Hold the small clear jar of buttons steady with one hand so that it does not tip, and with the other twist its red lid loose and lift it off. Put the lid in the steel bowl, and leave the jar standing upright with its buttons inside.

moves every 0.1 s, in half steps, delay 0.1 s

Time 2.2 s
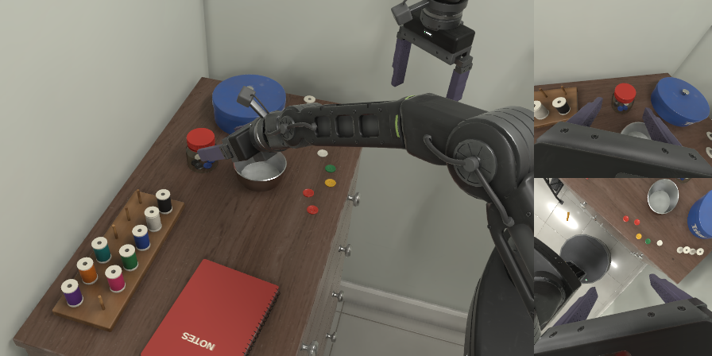C544 R571652461500600500441500581110e636576408 L478685467444562555571500571086e567606371

hold
L501498498
hold
R504496495
hold
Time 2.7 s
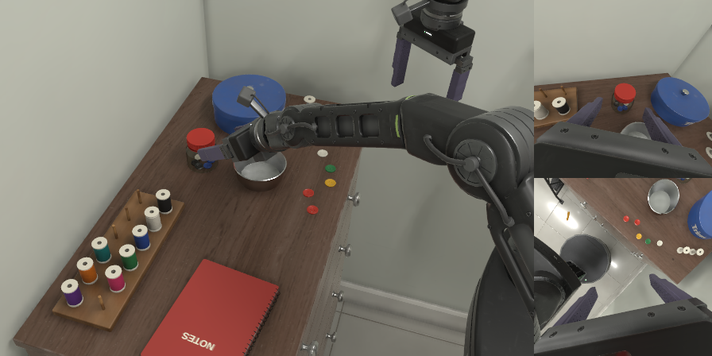C544 R571652461500600500441500581110e637576408 L478685467444561556571500571086e567606372

R501498496
hold
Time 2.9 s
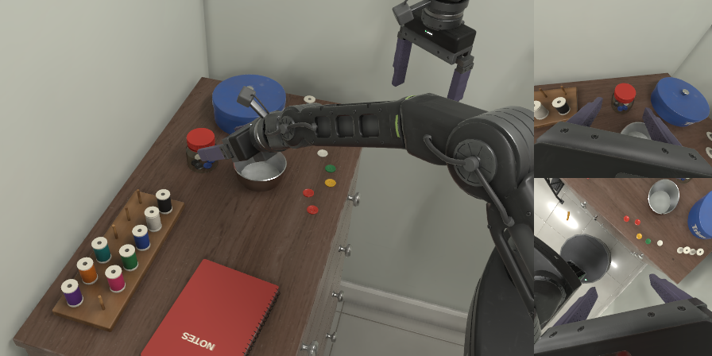C544 R571652461500600500441500581110e637576407 L478685467444561556571500571086e567606372

hold
L499504502
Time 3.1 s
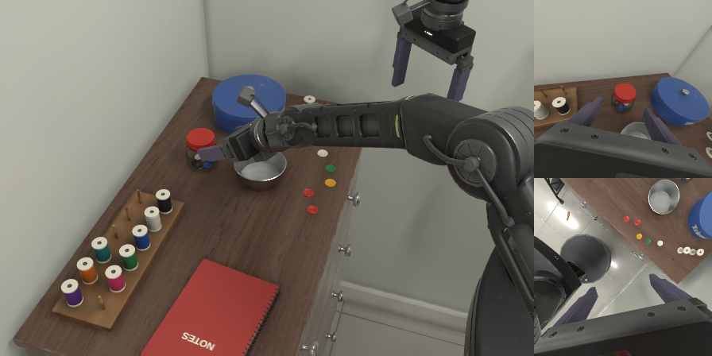C544 R571652461500600500441500581110e637576408 L478685467444561556571500571086e567606371

L493512505
L487522512
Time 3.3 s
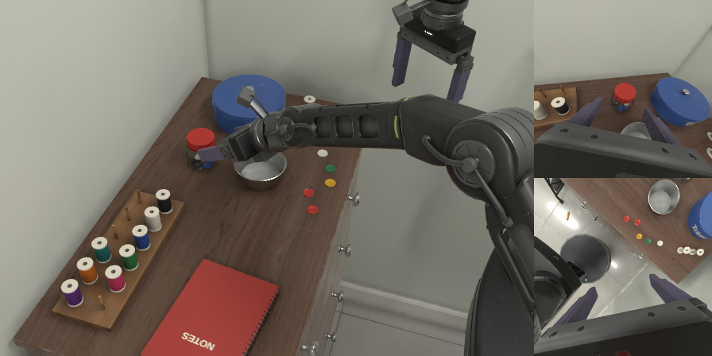C544 R571652461500600500441500581110e637576408 L478686468444562555571500571086e567607372

L480532520
L475542526
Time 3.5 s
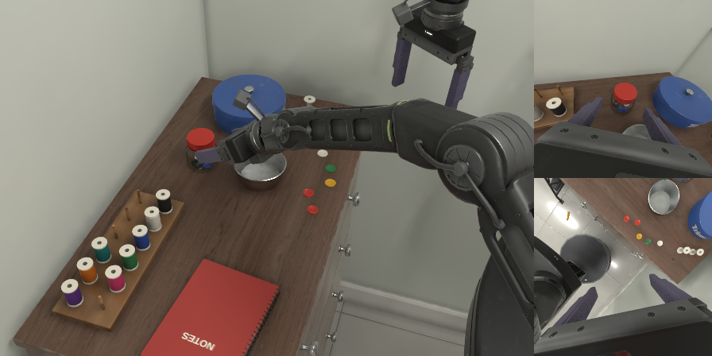C544 R571652461500600500441500581110e637576408 L475690471444562555571500571086e564612374

L471544528
L471544528
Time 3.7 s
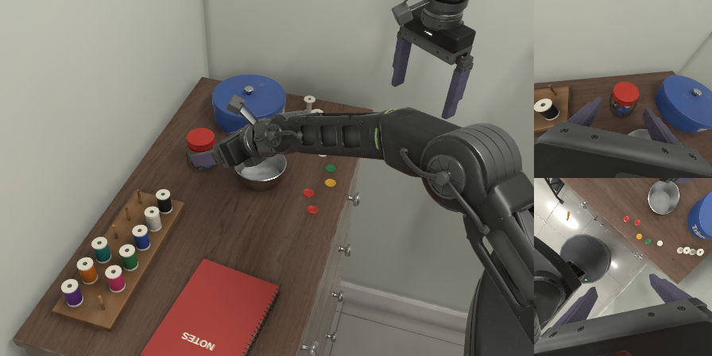C544 R571652461500600500441500581110e637576408 L472695474444562555570500571086e561619377

L472540526
L478530523
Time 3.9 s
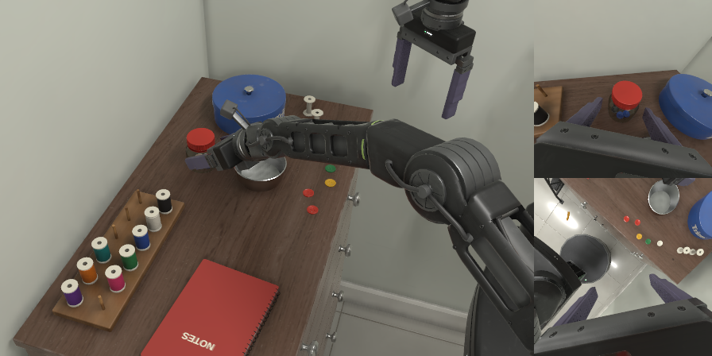C544 R571652461500600500441500581110e637576407 L469700477444562555570500571086e557627379

L482520518502500501460
L488510511502500501460
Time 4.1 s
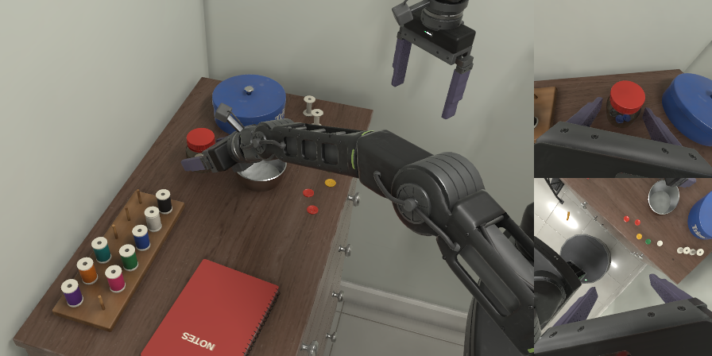C544 R571652461500600500441500581110e637576407 L467702479444562555570500571086e556631379

L493504505500500500460
hold
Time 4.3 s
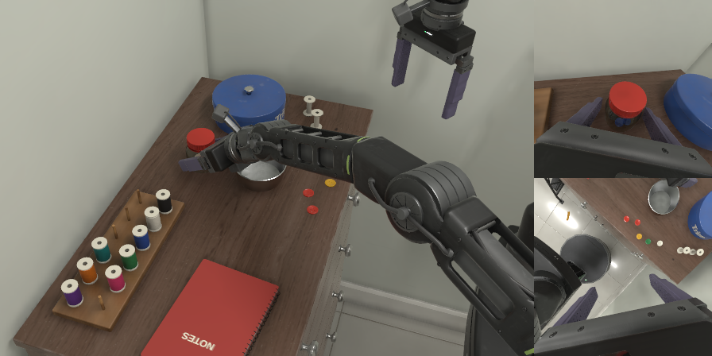C544 R571652461500600500441500581110e637576407 L465704481444562555570500571081e554636380

L501498498502500501460
L503496497502502501460
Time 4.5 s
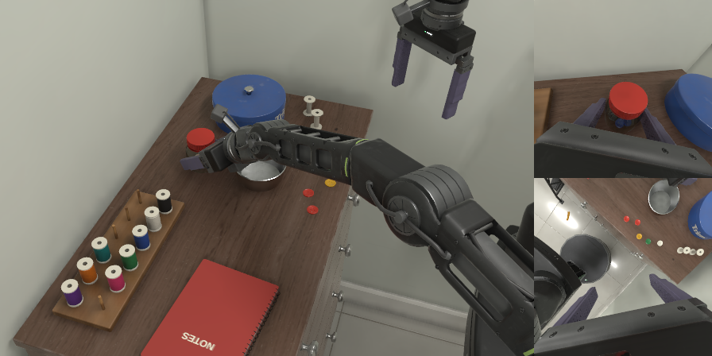C544 R571652461500600500441500581110e637576407 L465704481444562555570500571067e555636380

L503498497500502500490
L500498497500500500490
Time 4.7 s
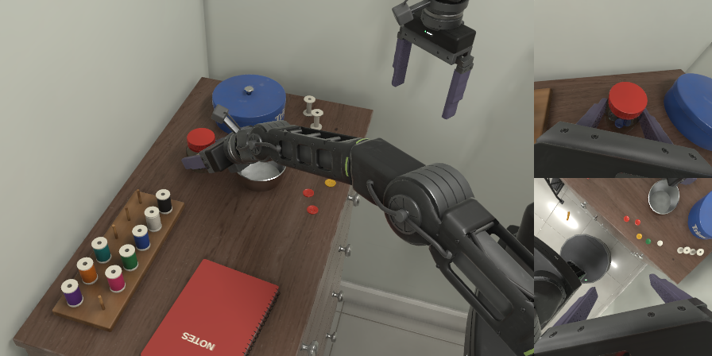C544 R571652461500600500441500581110e637576407 L465704480444562556571500571067e554636380

L501498498500500500490
hold
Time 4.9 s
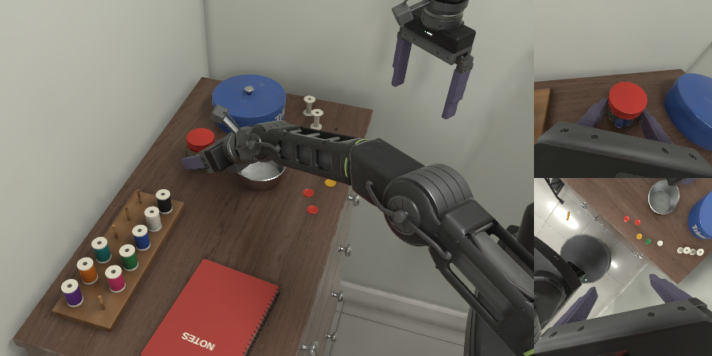C544 R571652461500600500441500581110e637576408 L465704481444562556571501571067e554636380

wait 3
L503496497
hold
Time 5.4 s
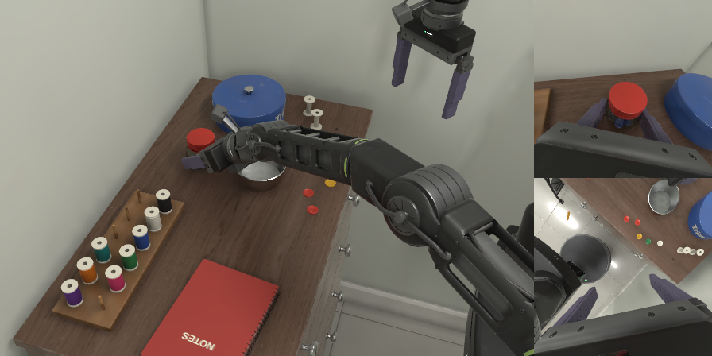C544 R571652461500600500441500581110e637576408 L465704481444562556571501571066e554636380

hold
L501496496
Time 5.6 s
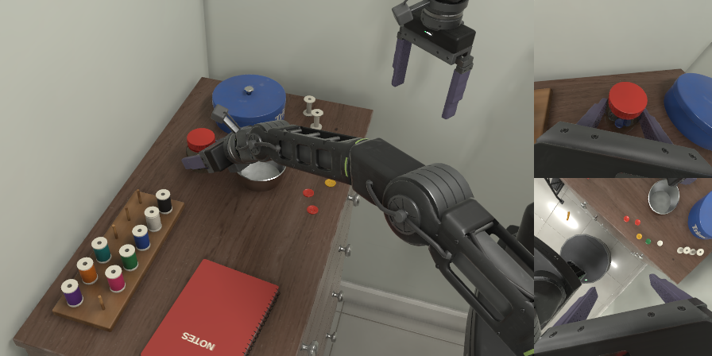C544 R571652461500600500441500581110e637576408 L466704481444562556571501571066e554636380

hold
L503494497
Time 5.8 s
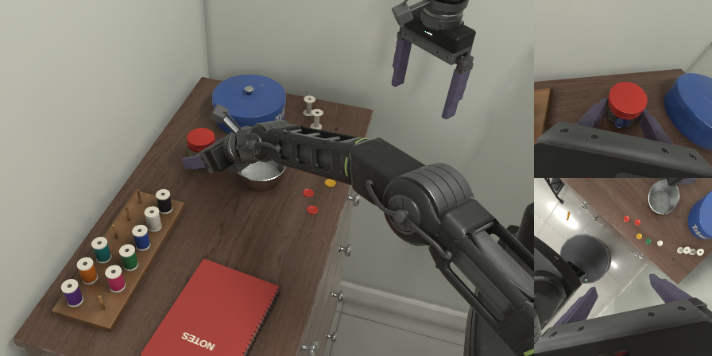C544 R571652461500600500441500581110e637576407 L466704480444562556571501571066e554635380

L503488497
L502478494
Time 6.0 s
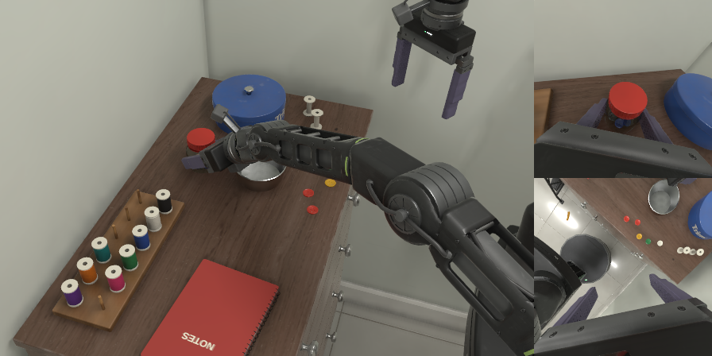C544 R571652461500600500441500581110e637576407 L466703480444562556571500571066e554635379

R492500493 L505462491
R479504490 L507448485
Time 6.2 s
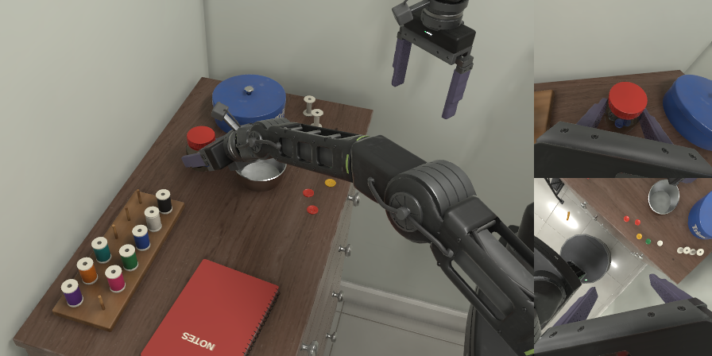C544 R571652461500600500441500581110e636576408 L466701480444562556571501571066e555631379

R461508487 L514446475
R442512482502502501460 L521452463500504500500
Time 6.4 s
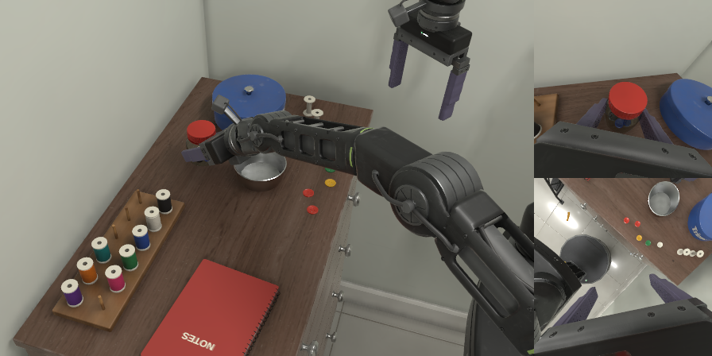C544 R568653460500600500441500581110e635575411 L467695478444561556571500571066e557624377

R425518477502500501460e467500556 L530466444500508500500
R416520475500500500460 L539482430500510500500
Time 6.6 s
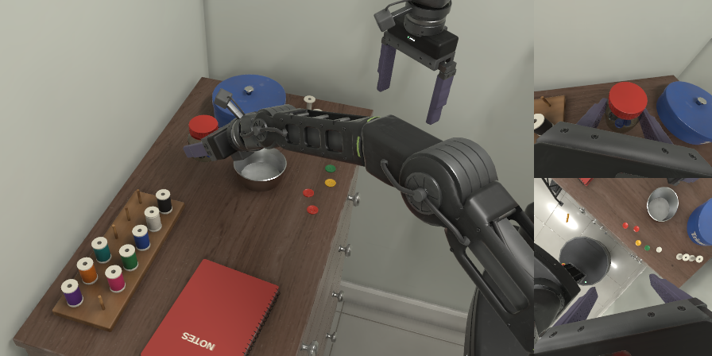C544 R560655458500600500441500581110e631575417 L469690473445561557572500569066e558615372

R414520474500500500500 L544492427498510499500
R417518476 L546498426498510499500
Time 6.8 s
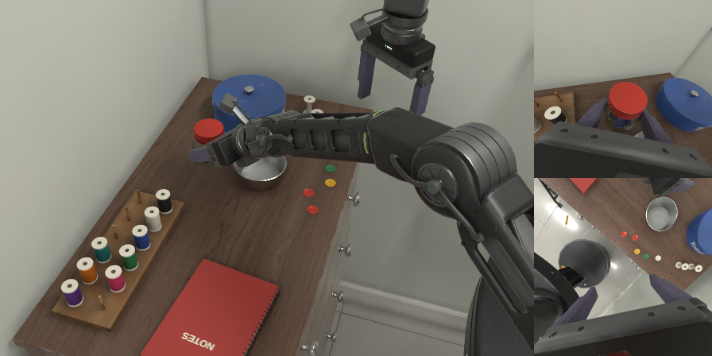C544 R551657456501600500441501581105e628577430 L474689465447561559575501566066e559606366

R419516478500500503469e457558642 L544502427498512499500
R417516476e436552593 L542504430500512497500
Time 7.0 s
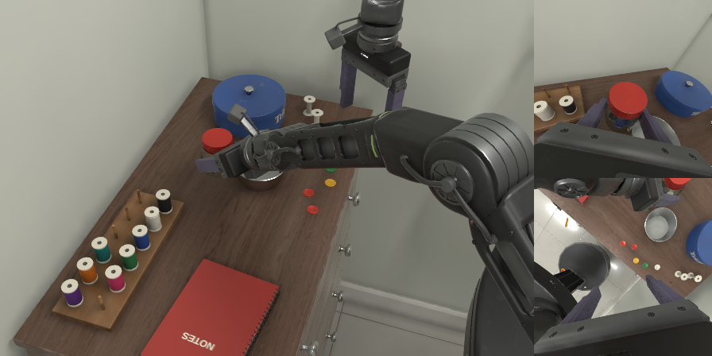C544 R544659454501600500441501581091e626580440 L477688459449561560577501564066e559602363

R416520472e421534540 L536510436501510498500
R416522472e417522508 L530522447500508500500
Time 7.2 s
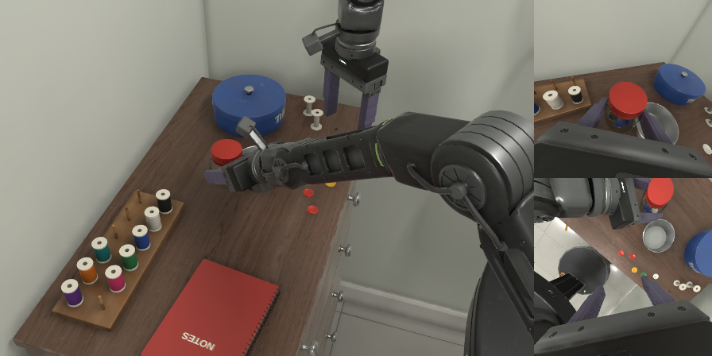C544 R535661452501600499441501581073e618587451 L482689452452562563579500561066e558597355

R414520474e416520491 L524536460
R410520475e413520478 L514546475500502500500
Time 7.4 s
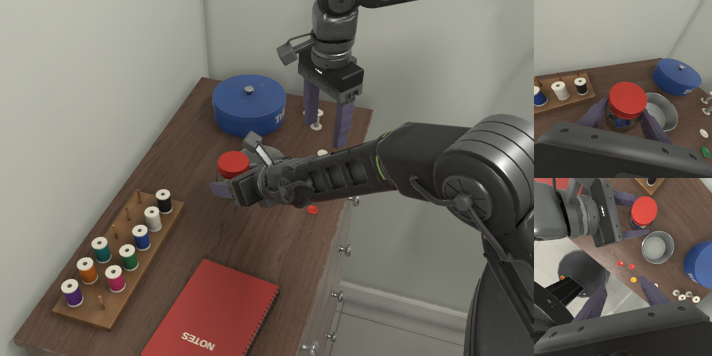C544 R523664448501600499441501581069e604591452 L486692445454561564581500558066e557595351

R409520474e412520467 L507546485
R409520474e414522455 L505538491
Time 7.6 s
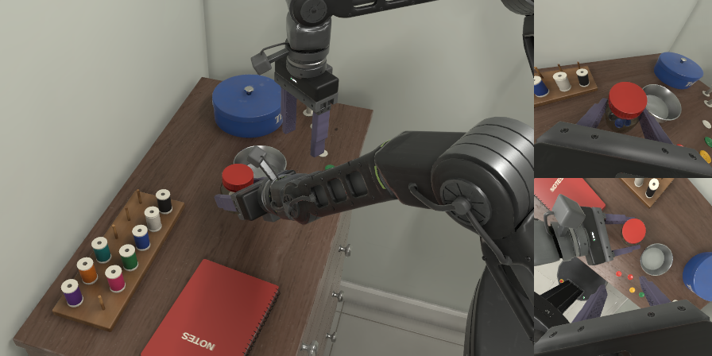C544 R512667446501600499441501581069e593593449 L487698443455561565582500557066e555597352

R416526475e420526449 L504528493
R428536480e430530456 L502514494
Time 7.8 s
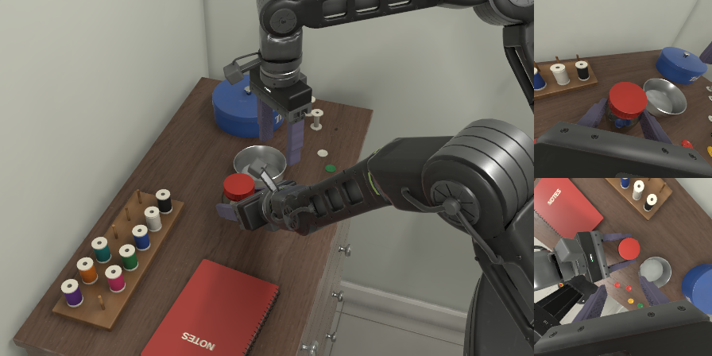C544 R502670443501600499441501581069e584597443 L487702442455562565582500557066e554598353

R441544486e442530463 L503506497
R458548490e458524472
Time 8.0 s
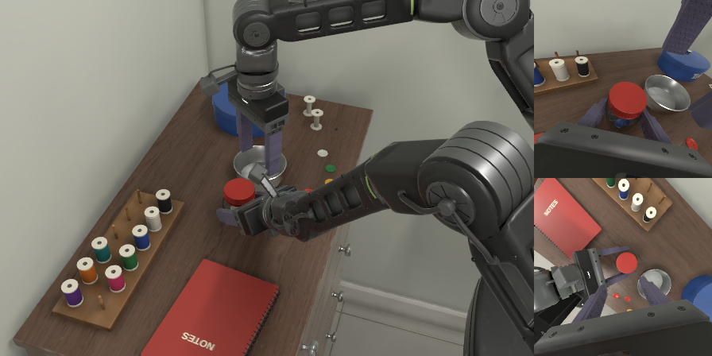C544 R494675441501600500441501581069e577600439 L487703442455561565582500557066e554599353

R476544495e475518483
R485544495e484514494
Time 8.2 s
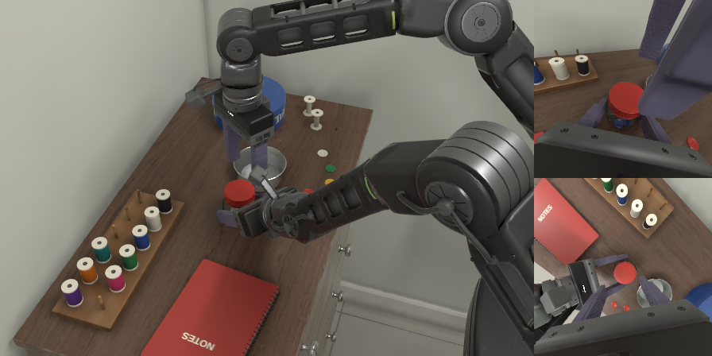C544 R491678440501600499441501581069e573603437 L487704442455560566582499557066e553599353

R494526500e494506500
R500506500e502502501
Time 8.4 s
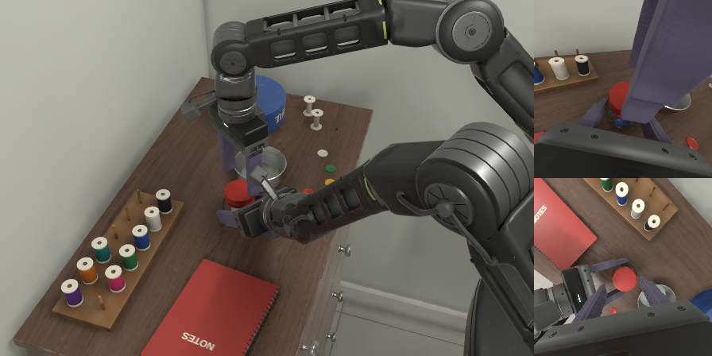C544 R489683439501600499441501581069e573603437 L487704442455561565582500557066e554599353

hold
hold
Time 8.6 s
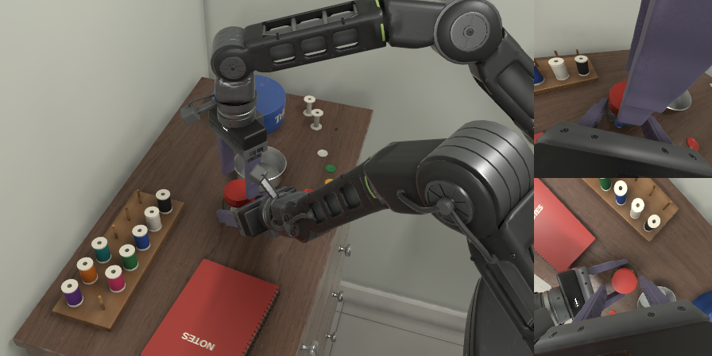C544 R489685440501600500441501581069e573603437 L487704442455562564582500557066e554599354

hold
hold
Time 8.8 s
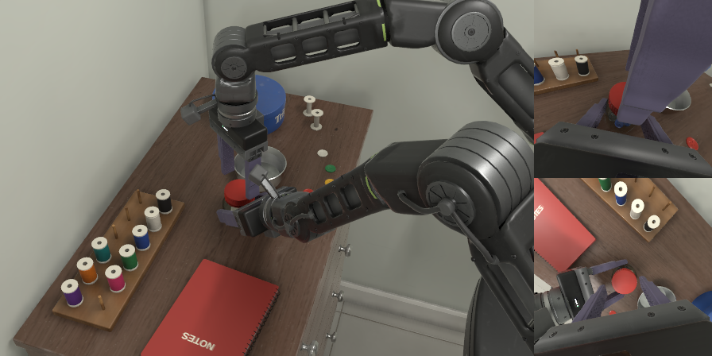C544 R489684440500600500441500581069e573603437 L487704442455561564582500557066e554599353

hold
R503498500
hold
R503498500
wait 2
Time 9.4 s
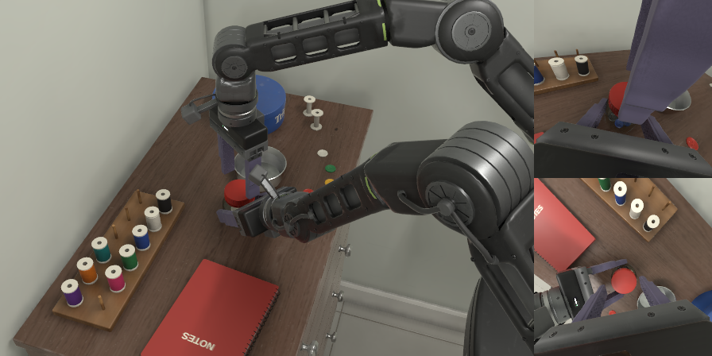C544 R489684440500600500441500581069e573603437 L487704442455561564582500557066e554599353

R501504498
R500512500
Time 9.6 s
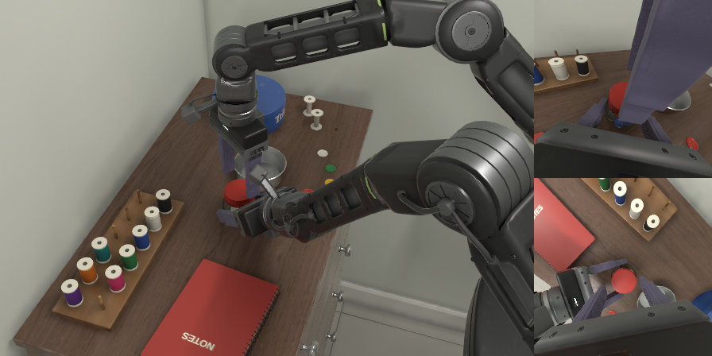C544 R489685440500600500441500581069e573603437 L487704442455561564582500557066e554599353

R500522500
R500528500502500501460
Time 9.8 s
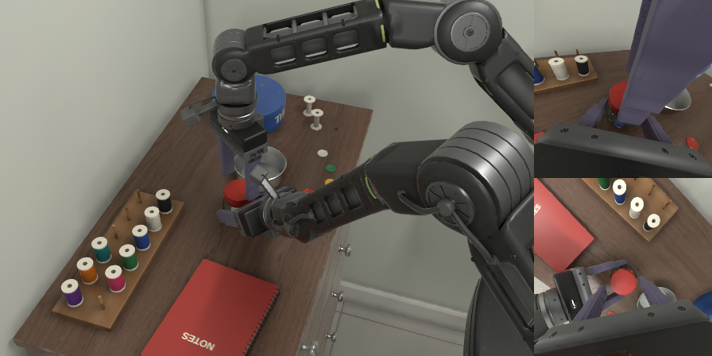C544 R489687440500600500441500581069e572604437 L487704442454561565582500557066e554599354

R502526501502500501460
R503514500500500500460
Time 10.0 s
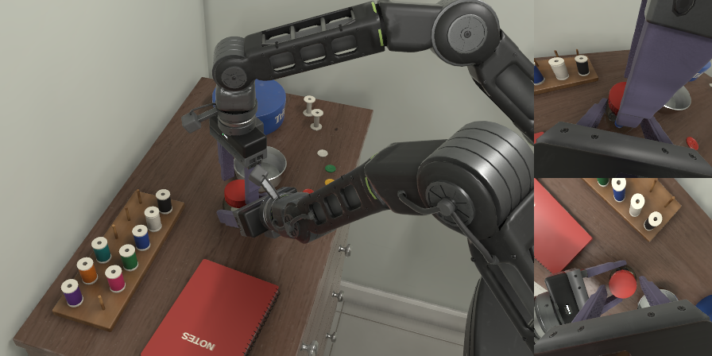C544 R489690440500600500441500581069e572605437 L487704442454561565582500558066e554599354

R501506498
R501500498500500500460
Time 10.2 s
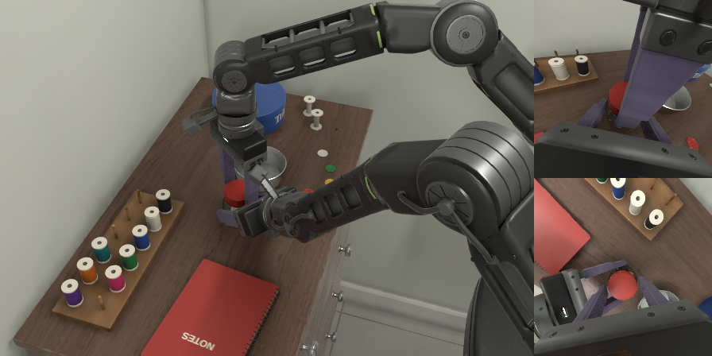C544 R489691440500600500441500581057e572605437 L487704442455561564582500557066e554599353

R501498498502500501460
R501498498502500501490
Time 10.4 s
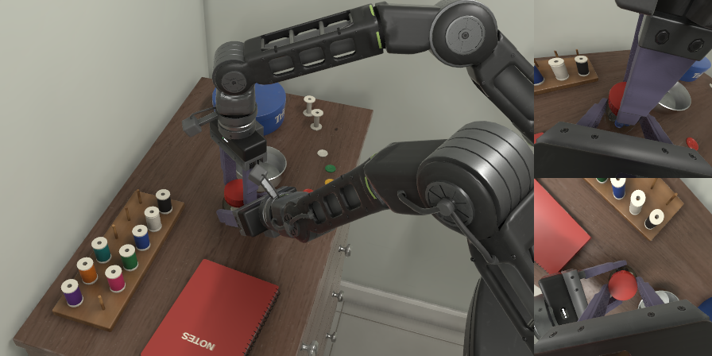C544 R489691440500600500441500581056e572605437 L487704442454561565582500557066e554599354

R501498498500500500490
R501498498500500500490
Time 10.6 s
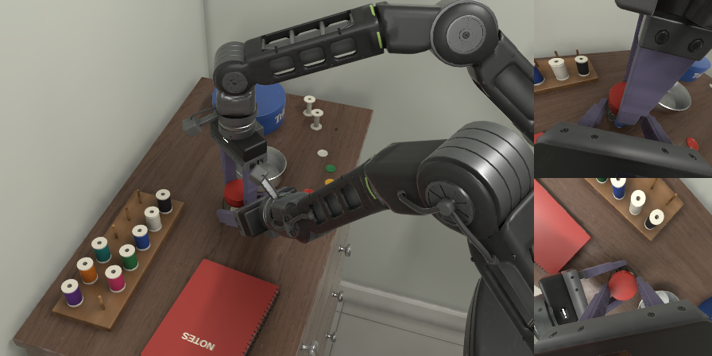C544 R489691440500600500441500581056e572605437 L487704442455561565582500557066e554599354

hold
hold
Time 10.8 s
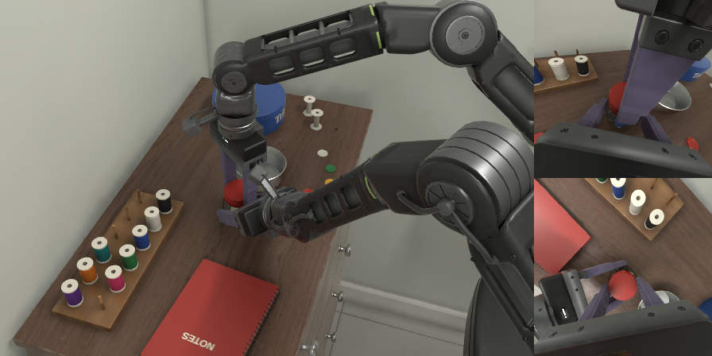C544 R489691440500600500441500581056e572605437 L487704442455561565582500557066e554599353

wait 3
R501498498500478500500
R501498498500452500500
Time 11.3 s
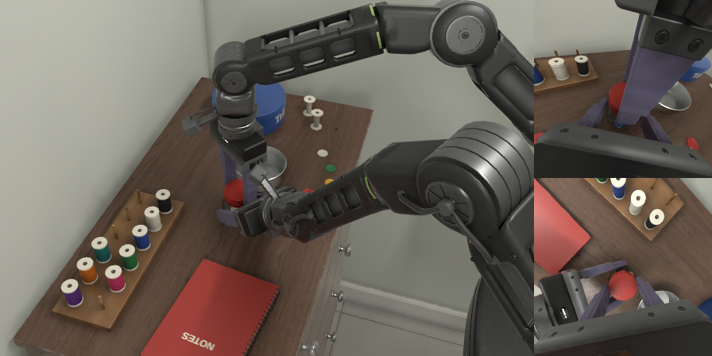C544 R489691440500600500440500580056e571605438 L487704442454561564582500558066e555599354

R503498500500426500500 L504498498500504500500
R501498498500406500500
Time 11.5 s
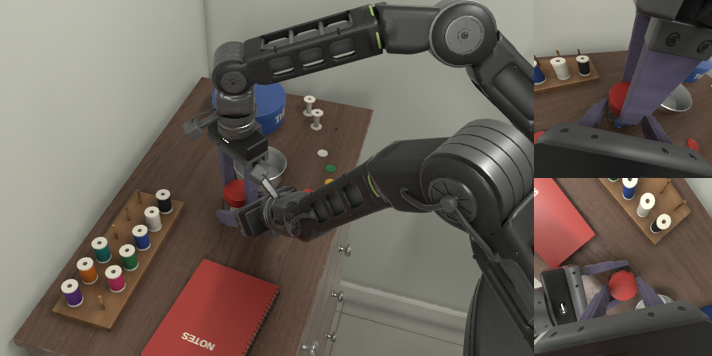C544 R489691440500600500424500565056e572606439 L487704442454561564581500559066e555599354

R501498498500398500500
R501498498500400500500
